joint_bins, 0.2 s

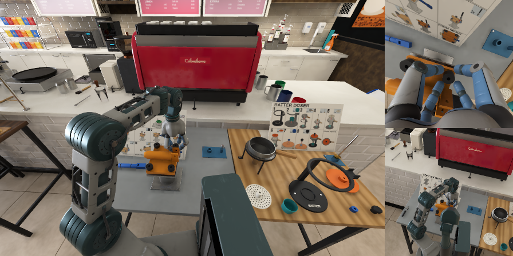R joints 41 85 19 84 0 77 91, -58 -438 197, 0 0 -100, -80 60 0, 39, tips 0 -29 157, 29 0 157, 0 29 157, -29 0 157. Torso joints 561. Base. Head -98 39. Camera -72 78 723, -10 -77 -64, -99 13 0

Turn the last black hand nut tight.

128 128 128 128 128 128 124 63 128 127 128 128 128 128 128 128 128 128 128 128 128 128 128 128 128 128
